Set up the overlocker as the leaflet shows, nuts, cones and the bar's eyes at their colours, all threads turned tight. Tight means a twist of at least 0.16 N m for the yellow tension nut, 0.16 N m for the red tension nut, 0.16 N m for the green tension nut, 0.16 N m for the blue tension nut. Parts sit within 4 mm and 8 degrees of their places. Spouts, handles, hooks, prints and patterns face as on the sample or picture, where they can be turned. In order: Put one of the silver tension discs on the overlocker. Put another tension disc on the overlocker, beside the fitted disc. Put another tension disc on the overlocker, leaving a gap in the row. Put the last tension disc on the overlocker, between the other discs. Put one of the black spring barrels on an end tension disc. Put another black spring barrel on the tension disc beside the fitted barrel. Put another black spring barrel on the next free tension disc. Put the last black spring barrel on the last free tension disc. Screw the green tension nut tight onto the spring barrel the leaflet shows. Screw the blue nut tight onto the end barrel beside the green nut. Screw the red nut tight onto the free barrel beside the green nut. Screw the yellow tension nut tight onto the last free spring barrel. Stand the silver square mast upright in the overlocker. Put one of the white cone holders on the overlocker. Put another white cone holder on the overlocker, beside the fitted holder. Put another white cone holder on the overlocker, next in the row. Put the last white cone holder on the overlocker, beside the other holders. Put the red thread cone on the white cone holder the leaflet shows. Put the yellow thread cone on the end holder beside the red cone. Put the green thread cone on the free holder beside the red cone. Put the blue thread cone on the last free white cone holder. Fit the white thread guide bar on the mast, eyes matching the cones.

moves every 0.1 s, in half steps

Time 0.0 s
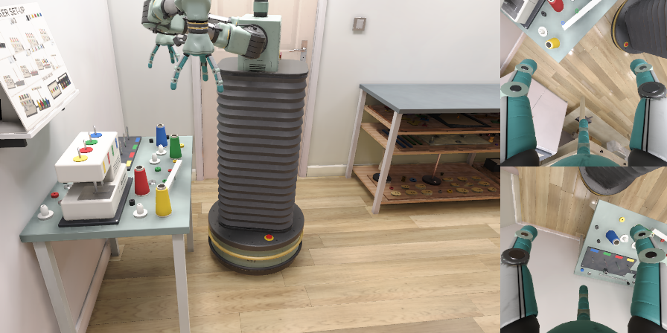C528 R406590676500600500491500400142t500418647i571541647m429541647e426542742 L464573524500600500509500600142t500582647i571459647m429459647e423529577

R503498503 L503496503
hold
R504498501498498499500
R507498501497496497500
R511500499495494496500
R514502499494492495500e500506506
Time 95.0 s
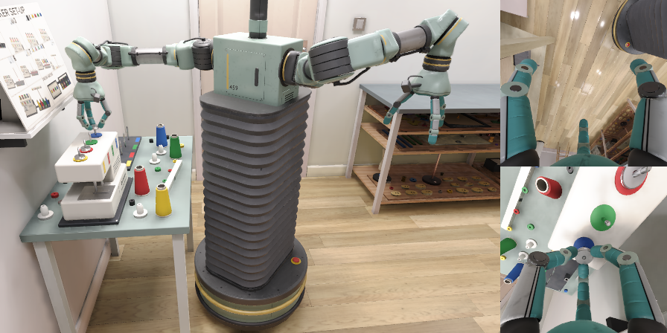C528 R371613534499600499401499486024t500481646i518510646m483510646e369570604 L615582470500600500415500552142t500582647i571459647m429459647e549539456

R502504500i495497498m506495497
R502510500
R502512502
R502512502
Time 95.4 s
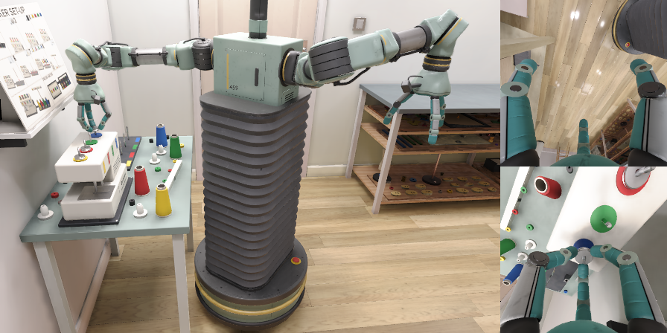C528 R371615534499600500401499486024t500481646i518510646m483509646e369570603 L615582470500600500415500552142t500582647i571459647m429459647e549539456

R502512502
R502512502
R500512502
R500512502
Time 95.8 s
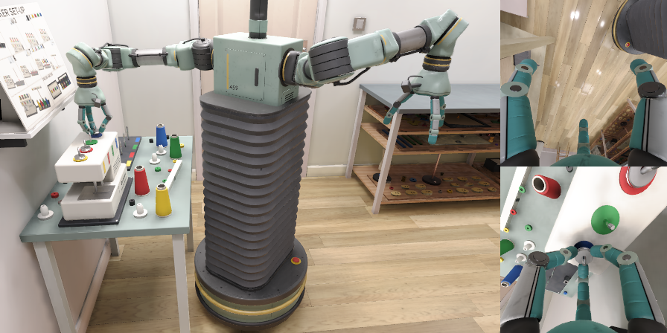C528 R371618534499600499401499486024t500481646i518510646m483509646e369572604 L615582470500600500415500552142t500582647i571459647m429459647e549539456

R502512502
R502512500
R502512502
R502510502
